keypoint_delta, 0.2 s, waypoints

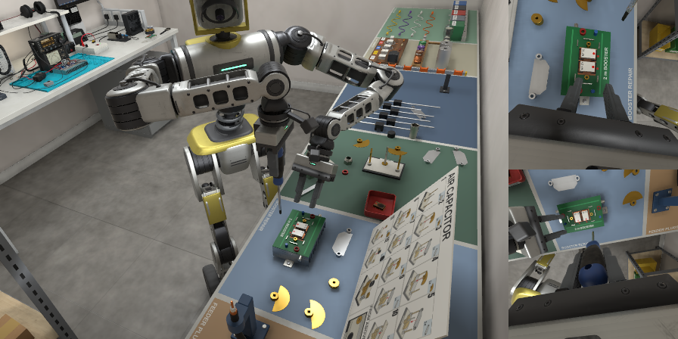R 16 498 665, 0 100 0, -40 0 -92, 33. L 91 679 738, -32 82 -47, -83 -1 55, 36. Base. Camera 772, -4 60 80, 100 7 0

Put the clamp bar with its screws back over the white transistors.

R500500499496499492504499510 L527508547487496514479497503 B500500500
